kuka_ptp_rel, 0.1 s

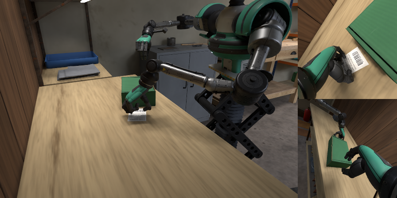R joints 77 83 -75 120 118 -43 -41, 446 -191 1011, 13 24 -96, 43 86 27, 32, tips 15 23 124, 23 70 125, 6 70 125, -10 40 66, -21 39 60. L joints 43 39 -43 98 39 -77 29, 544 175 850, -17 3 -99, -97 17 17, 28, tips 16 -17 106, 16 -76 108, 6 -44 75, -10 -40 66, -22 -39 60. Torso joints 275. Base. Camera 643 912 1241, -18 -90 -40, -98 20 -1

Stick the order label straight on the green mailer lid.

R: PTP_REL {A1 -0.79, A2 -1.21, A3 0.37, A4 -2.77, A5 2.94, A6 -2.15, A7 -4.87}
R: GRIP(31.7)
L: PTP_REL {A1 -0.47, A2 2.10, A3 1.32, A4 1.79, A5 2.41, A6 1.71, A7 -3.32}
